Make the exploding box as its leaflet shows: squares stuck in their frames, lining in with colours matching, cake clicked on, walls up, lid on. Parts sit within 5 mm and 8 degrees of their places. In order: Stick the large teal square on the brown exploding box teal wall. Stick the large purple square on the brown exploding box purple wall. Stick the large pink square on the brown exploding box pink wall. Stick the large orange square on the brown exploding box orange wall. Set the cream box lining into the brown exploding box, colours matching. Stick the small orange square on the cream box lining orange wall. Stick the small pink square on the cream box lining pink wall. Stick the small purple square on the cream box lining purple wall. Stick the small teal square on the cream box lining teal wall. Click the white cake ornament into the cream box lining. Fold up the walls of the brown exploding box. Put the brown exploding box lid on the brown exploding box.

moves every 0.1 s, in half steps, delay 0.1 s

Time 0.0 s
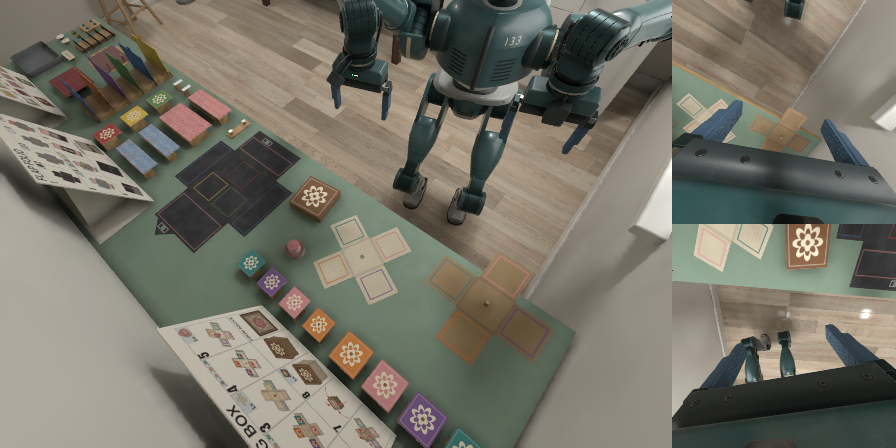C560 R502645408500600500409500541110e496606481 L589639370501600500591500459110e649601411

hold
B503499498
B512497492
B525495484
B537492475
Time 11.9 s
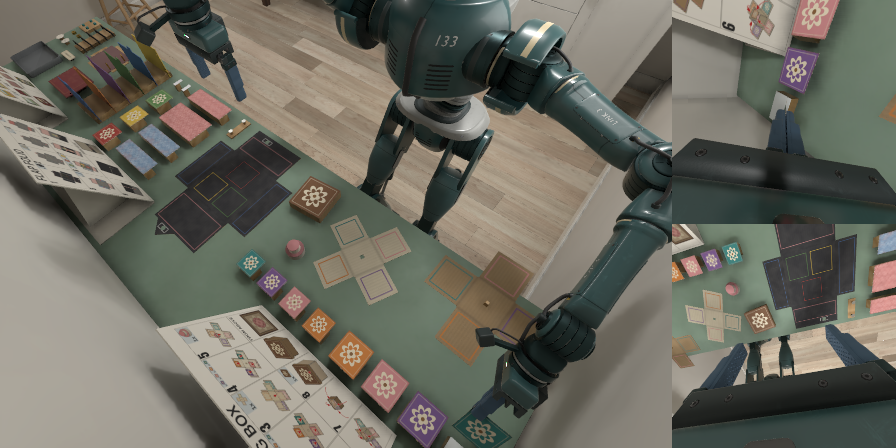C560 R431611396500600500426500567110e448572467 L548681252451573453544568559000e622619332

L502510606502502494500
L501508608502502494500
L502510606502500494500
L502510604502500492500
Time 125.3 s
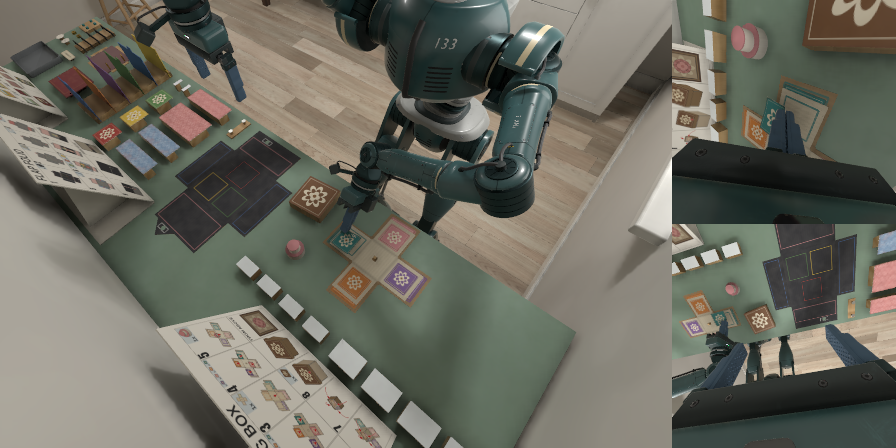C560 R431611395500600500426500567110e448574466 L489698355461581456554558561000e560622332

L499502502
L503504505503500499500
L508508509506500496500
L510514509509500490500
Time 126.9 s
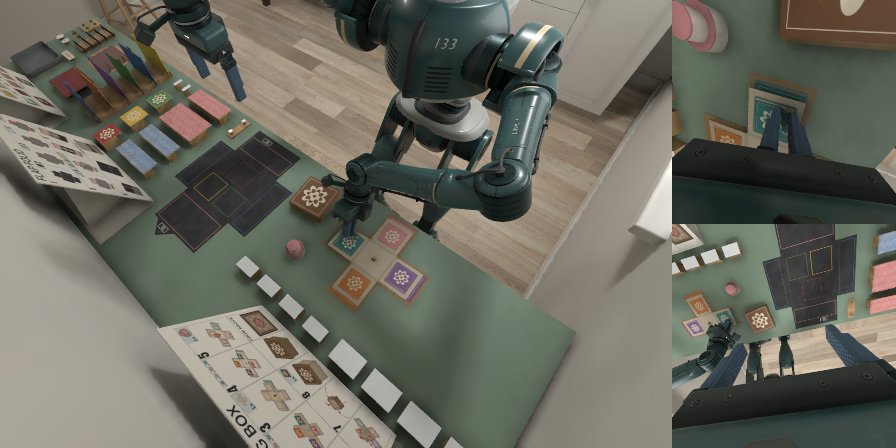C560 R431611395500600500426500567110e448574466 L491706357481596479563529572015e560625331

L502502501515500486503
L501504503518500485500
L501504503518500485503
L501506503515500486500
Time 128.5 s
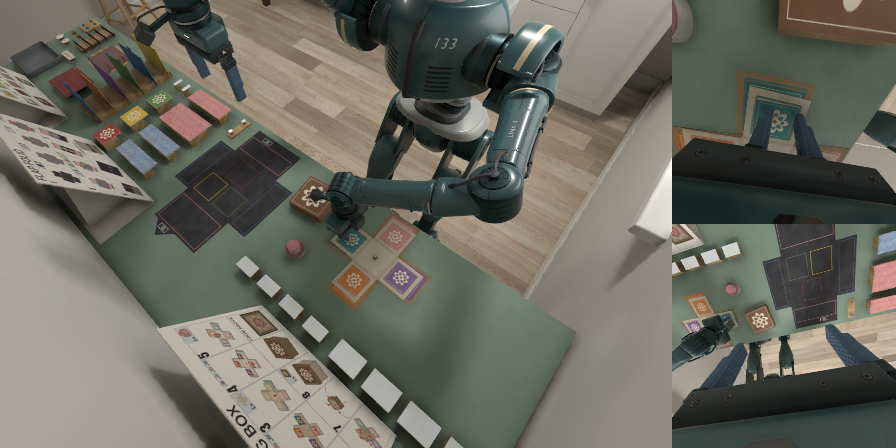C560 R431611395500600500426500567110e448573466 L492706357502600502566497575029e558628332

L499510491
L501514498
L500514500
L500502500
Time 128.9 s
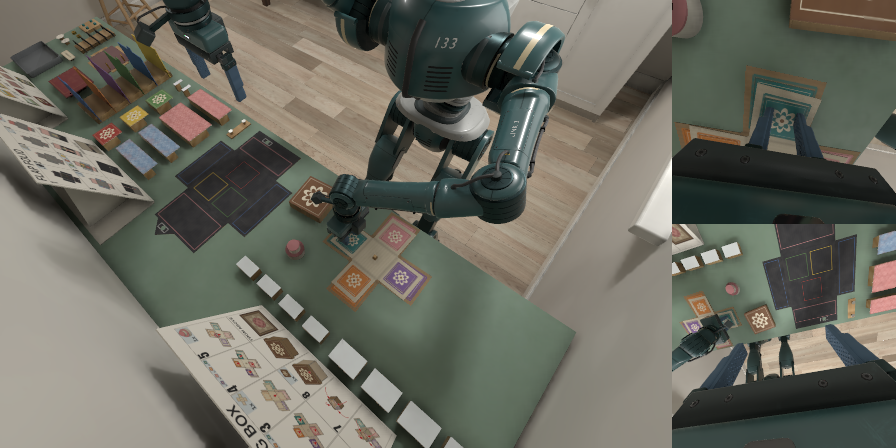C560 R431611395500600500426500567110e448573466 L492708355500600500566500575029e559628332

L500496500
L503490499
L506488496
L515492486
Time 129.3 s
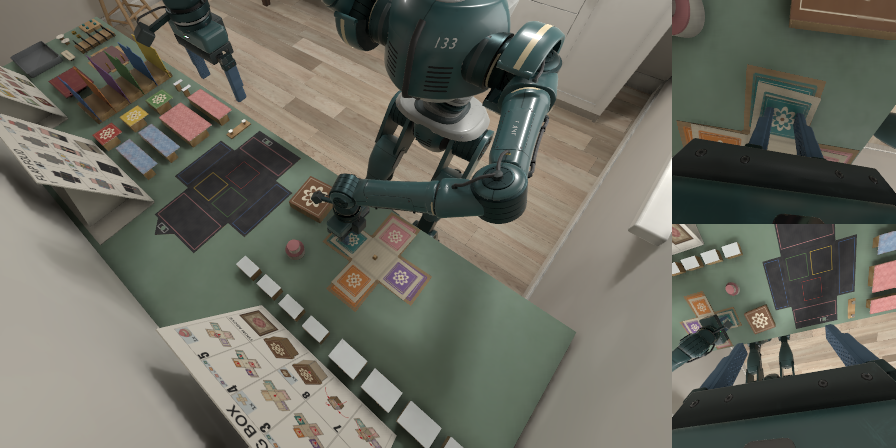C560 R431611395500600500426500567110e448573466 L492707354500600500566500575029e559627332

L521500480
L516506484
L506510496
L502512501
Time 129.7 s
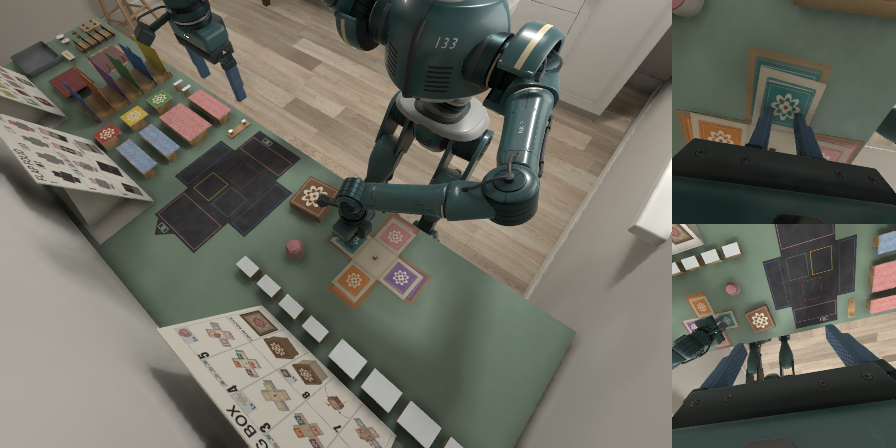C560 R431611395500600500426500567110e448573466 L496707352500600500566500575029e563627330

L500514500
hold
hold
hold
R502512492 L503498499503498503503
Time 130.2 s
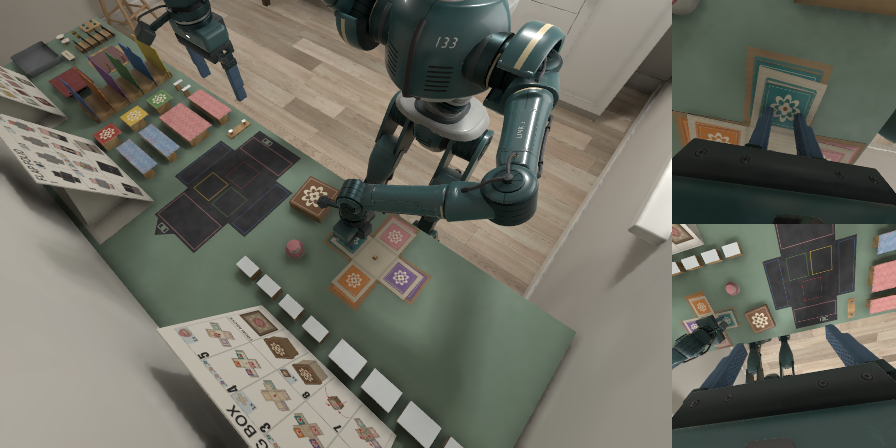C560 R431611395500600500426500567110e448573466 L496708352500600500566500575029e563628330

R507526483500500500492 L506486496506498508510
R514546469 L511468487510496516500
R522564457500500500489 L519454481515494524510
R527580448 L533456471518494529500
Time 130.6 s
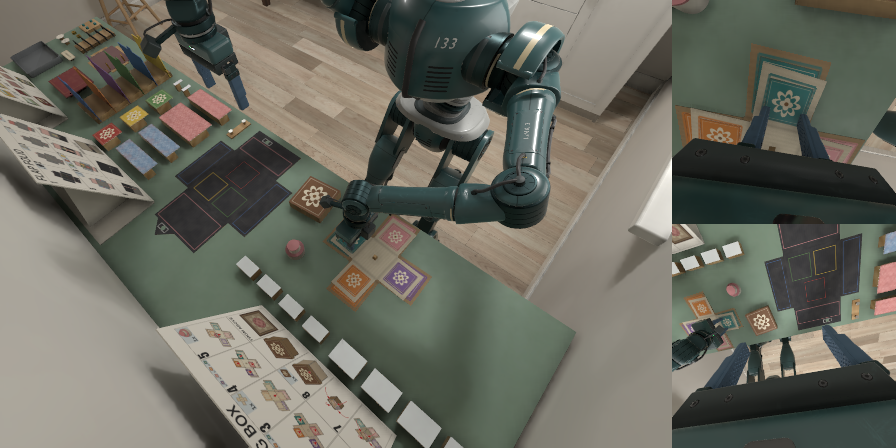C560 R433617392500600500426500567102e448575464 L497705350494600504565501576039e569627328

R529588442500500500493 L543466459521492532511
R530590440 L553480452523492533500
R530592440500498500492 L561490448521492532511
R530590440 L562494444521492532500
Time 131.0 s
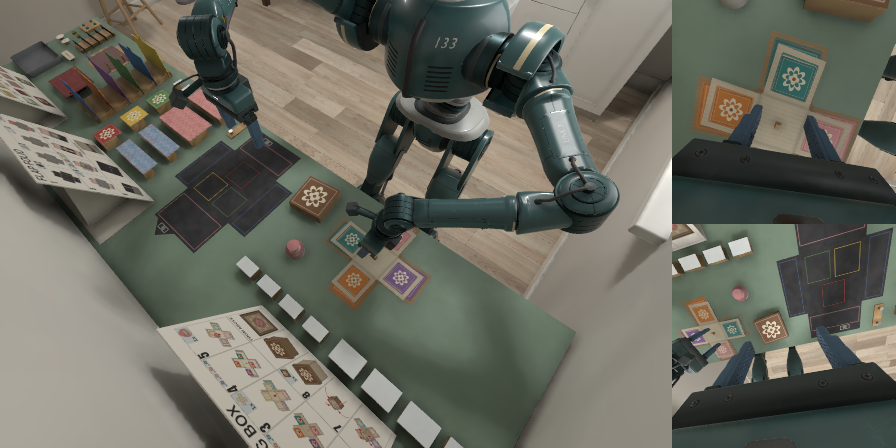C560 R439635380500600500426500567087e446581454 L506697342471594518560504580059e594628325

R527588442498500499492 L563496443522492530511
R528592440e514540437 L563496441521492532500
R528590440498500499493 L563494443521494532511
R528590440 L565492443521494532500
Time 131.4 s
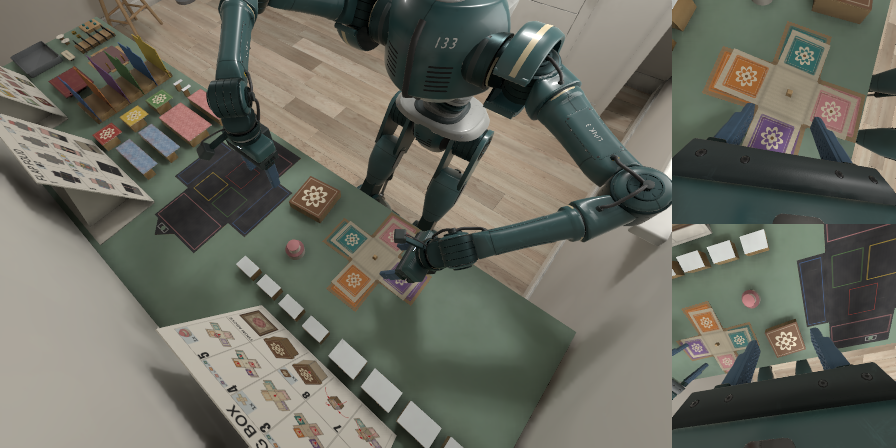C560 R445655367500600500425500567071e448589441 L519696331448580529554504584079e618632331

R528590440500500500488 L565494443521492532511
R529592442 L563498443521492532500
R529592444 L562504444521492532512
R522588452 L556510449519494531500e506512506
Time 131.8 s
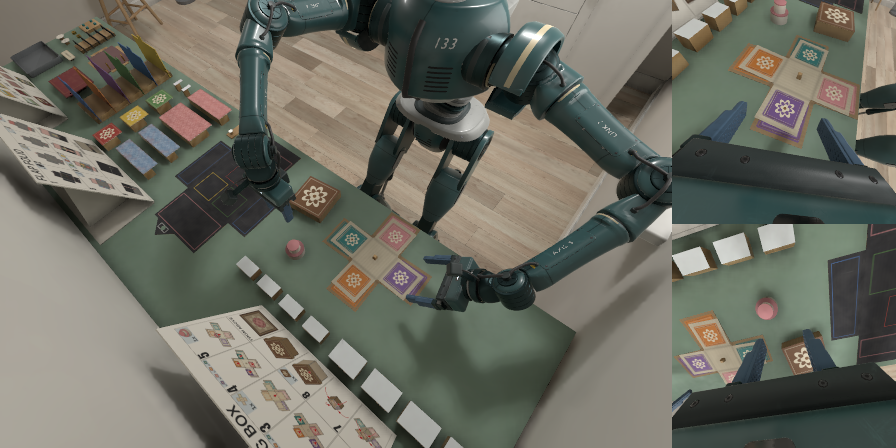C560 R451674354501600501425500567052e453602426 L533695318429560537548503588099e630635337

R516580465 L548512457517494526500
R509562480497500501500 L532510466512496521500
R502540492 L521508481508498513500
R500518500 L509504492
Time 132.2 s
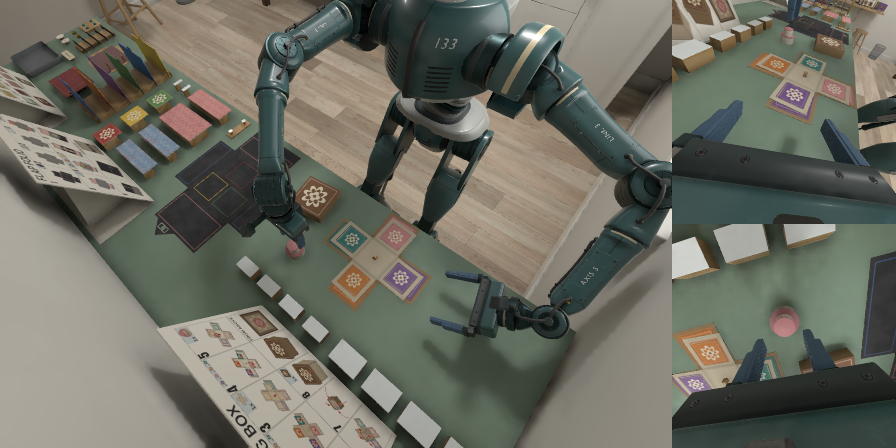C560 R455691346500600500425500567052e459616418 L543697308418540540544501590110e630638337

hold
R500500500
hold
hold
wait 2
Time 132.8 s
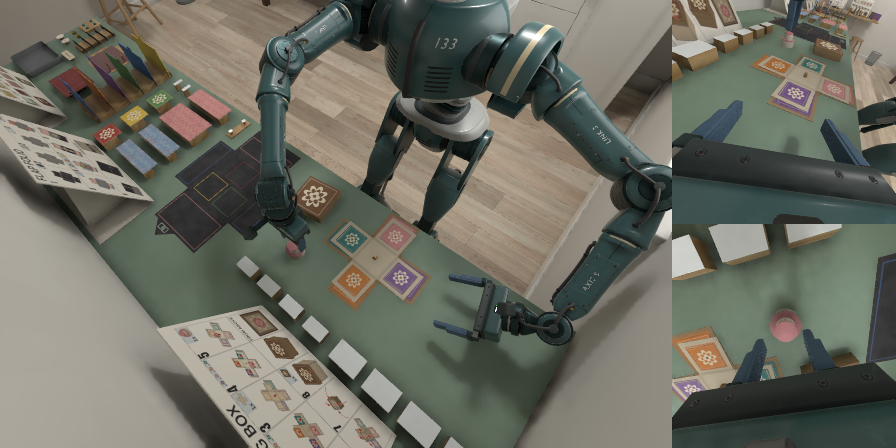C560 R455694346500600500425500567052e459617417 L545697307416538540543500590110e630639337

hold
L499500502
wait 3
R494510498500500500495
R489522496
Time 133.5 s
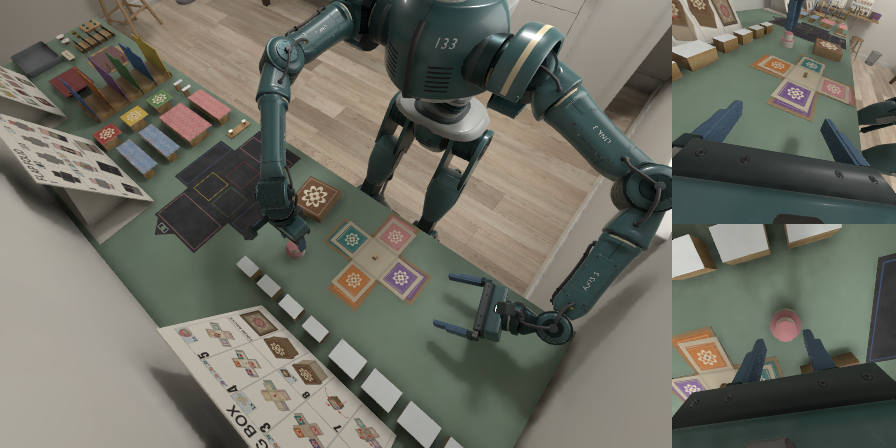C560 R455694346500600500425500567052e459617417 L544697307416538540543500590110e630639337

R489534496
R492538498
R498536499
R500528500
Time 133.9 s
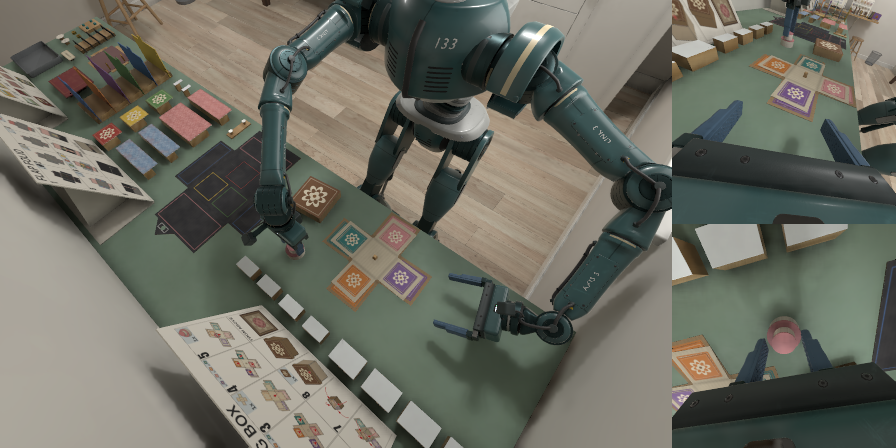C560 R453700345500600500425500567047e460622416 L544697307416538540543500590110e630639337

R500516500
hold
R500510500500498500495
hold
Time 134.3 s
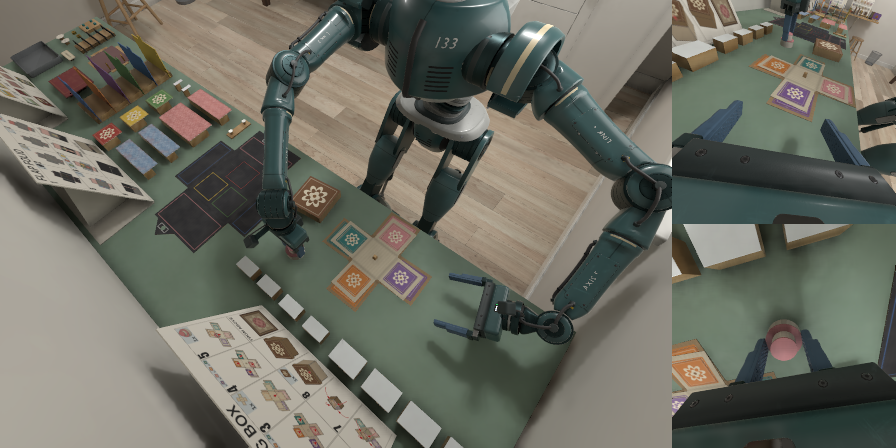C560 R453703345500600500425500567047e461624416 L545697308416538540543500590110e630639337

R500510500500500500495
hold
R500510500501500498495
hold
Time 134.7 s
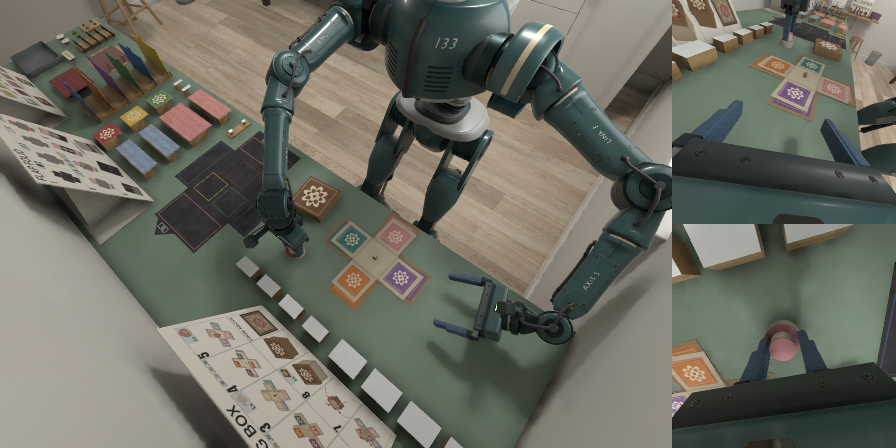C560 R453703345499600500425500566039e461624416 L545697308416538540543500590110e630639337

R500510500500500500495
hold
R500510500500500500495
hold
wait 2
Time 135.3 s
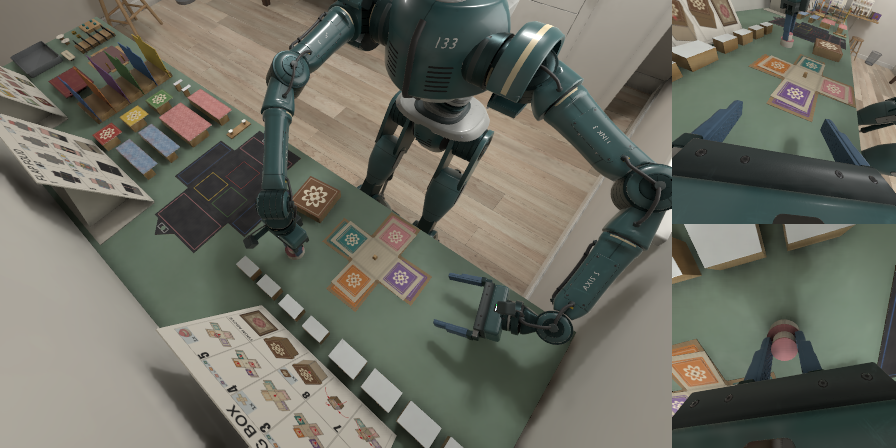C560 R453703345500600500425500566032e461624416 L545697308416538540543500590110e630639337

R502498501
R502484501500500500505
R507454498
R520432498
R550442495
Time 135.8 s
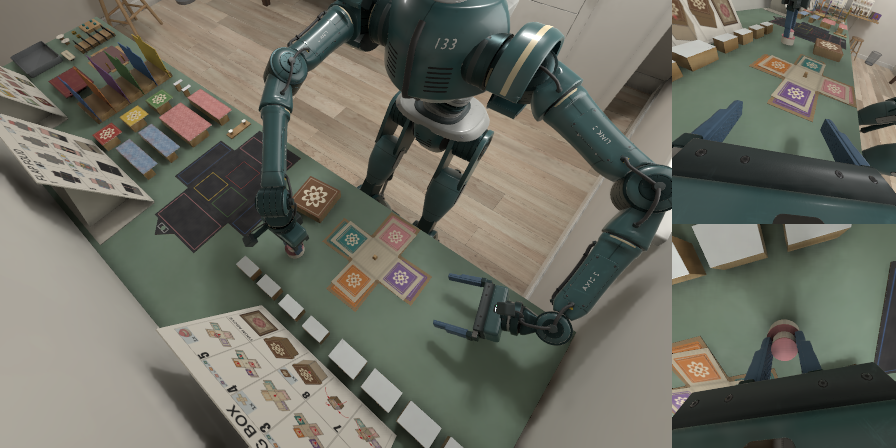C560 R453698345500600500425500566031e460621416 L544697307416538540543500590110e630639337

R581466490
R601486486501498498500
R607496486
R606500486
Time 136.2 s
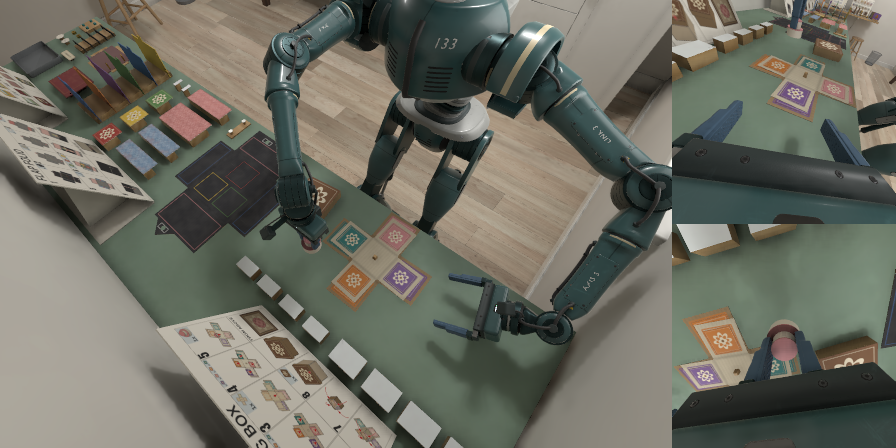C560 R469690343500600500425500566031e463614415 L544697307416538540543500590110e630639337

R606500486
R605500488500498500500
R603504487e548516476
R592518488
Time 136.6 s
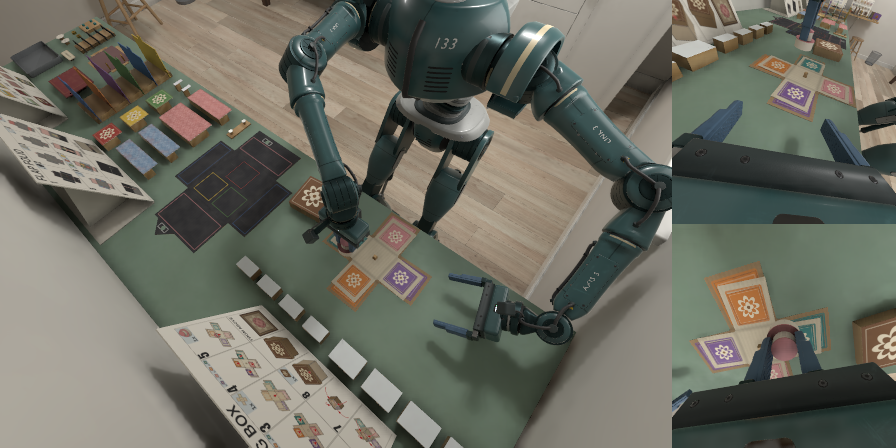C560 R492690340500600500424500565031e473613409 L544697307416538540543500590110e630639337

R575530491
R548532495e527530488
R524524497e511530493
R509514499
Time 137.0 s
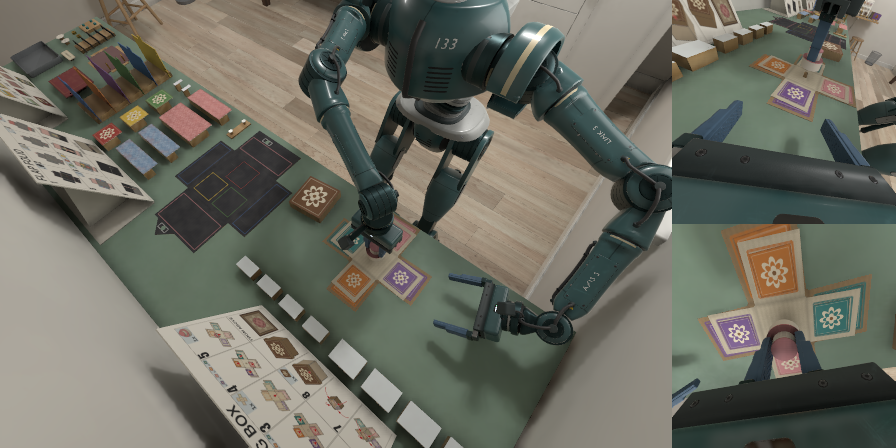C560 R508695338500600500424500565031e482619405 L545697307416538540543500590110e630639337

hold
hold
hold
hold
R492504499500498500500
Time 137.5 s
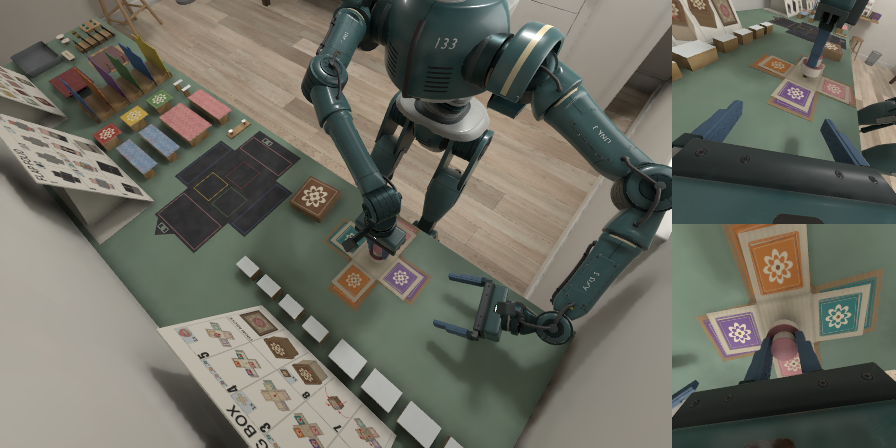C560 R509697338500600500424500565032e483621405 L544697307416538540543500590110e630639337

R485510499
R487516500500498500500
R492520499
R496520499
